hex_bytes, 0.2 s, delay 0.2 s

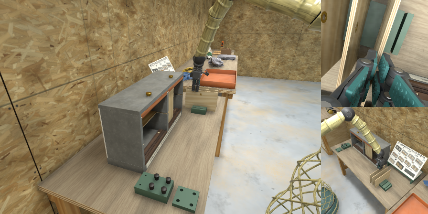R 261 458 1317, -4 100 3, -37 1 -93, 6. Base. Camera 632, -1 42 91, 100 1 0

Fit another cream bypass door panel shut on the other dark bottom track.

8928D769881F8D37D7FFE800800800
